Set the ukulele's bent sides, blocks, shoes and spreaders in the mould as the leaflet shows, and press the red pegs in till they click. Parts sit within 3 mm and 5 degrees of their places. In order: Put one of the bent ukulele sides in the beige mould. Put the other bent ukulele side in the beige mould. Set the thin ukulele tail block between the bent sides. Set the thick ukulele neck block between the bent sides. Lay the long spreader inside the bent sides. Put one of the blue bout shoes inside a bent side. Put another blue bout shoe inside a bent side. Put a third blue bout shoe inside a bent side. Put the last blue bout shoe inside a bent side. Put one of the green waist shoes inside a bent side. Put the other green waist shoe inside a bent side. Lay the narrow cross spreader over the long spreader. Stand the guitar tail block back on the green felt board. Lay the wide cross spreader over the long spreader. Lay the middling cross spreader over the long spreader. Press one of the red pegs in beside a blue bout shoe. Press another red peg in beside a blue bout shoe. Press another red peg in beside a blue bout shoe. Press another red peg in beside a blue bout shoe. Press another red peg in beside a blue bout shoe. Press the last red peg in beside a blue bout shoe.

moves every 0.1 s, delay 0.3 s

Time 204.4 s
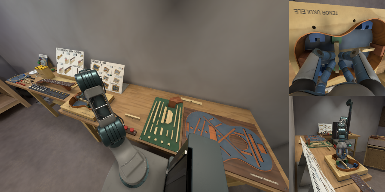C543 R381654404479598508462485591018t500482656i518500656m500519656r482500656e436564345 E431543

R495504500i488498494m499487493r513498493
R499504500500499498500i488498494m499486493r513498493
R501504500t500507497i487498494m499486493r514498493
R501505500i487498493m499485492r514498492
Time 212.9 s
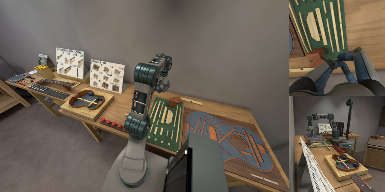C543 R536632405501600495472505596000t500510653i517500643m500525646r483500642e502556345 E431543

Ri501500496r499500496
Rt500489501m500494502
Rt500489501m500502505
Rt500489500m500504506
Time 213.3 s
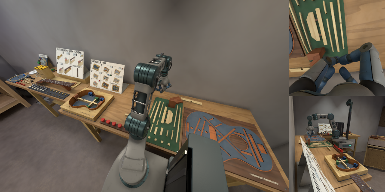C543 R536632405501600495472505596001t500501657i521500628m500522626r479500627e502556345 E431543

Rt500489499m500506506
Rt500489498m500505506
Rt500488499m500504505
Rt500484501m500504505
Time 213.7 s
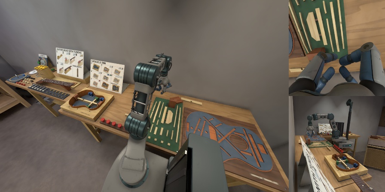C543 R536632405501600495472505596015t500489658i521500625m500523631r479500624e502556345 E431543

Rt500481502m500504505
Rt500480502m500504505
Rt500479500m500504505
Rt500483499m500504505
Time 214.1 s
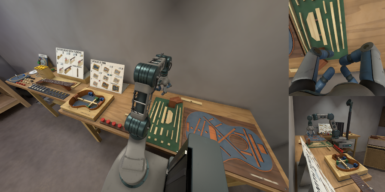C543 R536632405501600495472505596037t500471657i521500625m500528637r479500624e502556345 E431543

Rm500504504
Rm500505504
Rt500499500m500505504 B499500500
Rm500505504 B492500500
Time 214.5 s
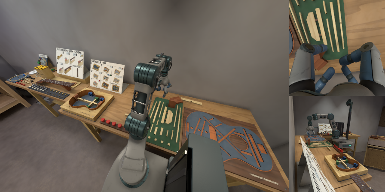C543 R536632405501600495472505596067t500447657i521500625m500533643r479500624e502556345 E431543

Rm500505504 B479500501
Rm500505504 B464500502
Rm500505504 B452500503
Rm500505503 B445500504
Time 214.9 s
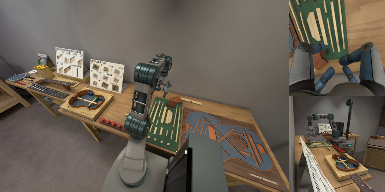C543 R536632405502600495472505596075t500444657i521500625m500539648r479500624e502556345 E431543

Rm500506503 B443500505
Rm500506503 B445500505
Rm500506503 B451500505
Rm500506503 B461500504
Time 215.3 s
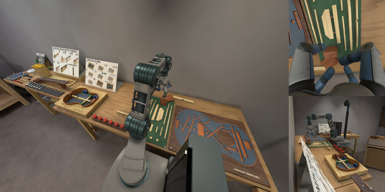C543 R536632405501600495472505596081t500444657i521500625m500545653r479500624e499556346 E431543

Rm500506502 B474500502
Rm500504502 B489500501
hold
hold
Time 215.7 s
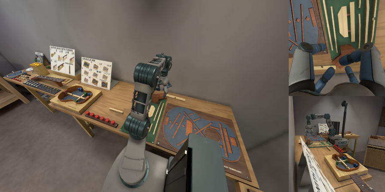C543 R535632405501600495472505596089t500444657i521500625m500552656r479500624e501556346 E431543

hold
hold
hold
hold
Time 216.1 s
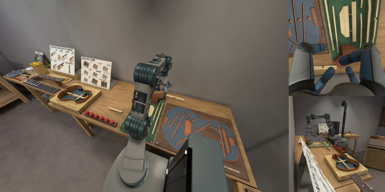C543 R536632405501600495472505596092t500444657i521500625m500556658r479500624e502556345 E431543

hold
R504501510
R509502520
R513504528
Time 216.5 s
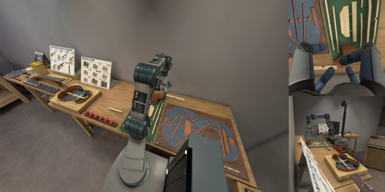C543 R536632405501600495472505596092t500444657i521500625m500556658r479500624e502556345 E431543

R515504530
R515504532
R515505532
R514510530501501500500
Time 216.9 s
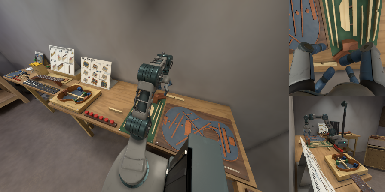C543 R540633414501600495472506596092t500444657i521500625m500556658r479500624e506560352 E431543

R511517526e519528522
R509524519e515521514
R506529512e509512507
R503526508
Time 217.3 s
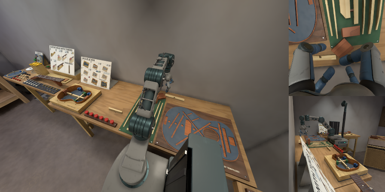C543 R545637427501600495473505596092t500444657i521500625m500556658r479500624e513571364 E431543

R501521505
R502512502
hold
R499500500
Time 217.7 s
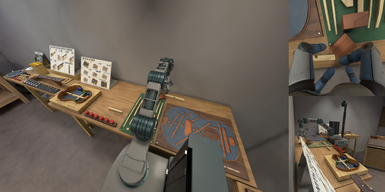C543 R548648431501600495473505596092t500445657i521500625m500556658r479500624e518578369 E431543

hold
hold
hold
hold
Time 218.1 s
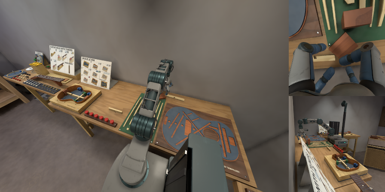C543 R548650432501600495473505596092t500445657i521500625m500556658r479500624e518579369 E431543

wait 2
R499508501
R499517502
R499522502
R500522502
R500522502
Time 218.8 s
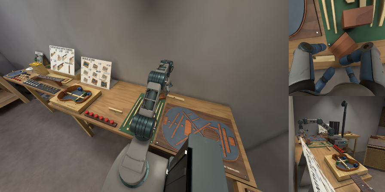C543 R548652432501600495473505596092t500445657i521500625m500556658r479500624e518579369 E431543

R500521502500499499500
R500520501
R500517500
R501510499
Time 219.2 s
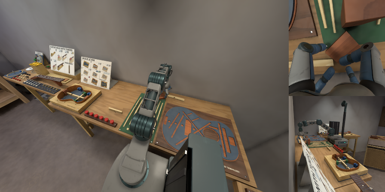C543 R547662433501600495473505596092t500445657i521500625m500556658r479500624e519582371 E431543

hold
hold
hold
hold
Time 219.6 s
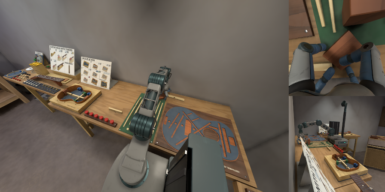C543 R548668433502600495472505596092t500445657i521500625m500556658r479500624e519584372 E431543

Rt500508500m500492500
hold
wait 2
Rt500502500m500498500
Rt500503500m500496499
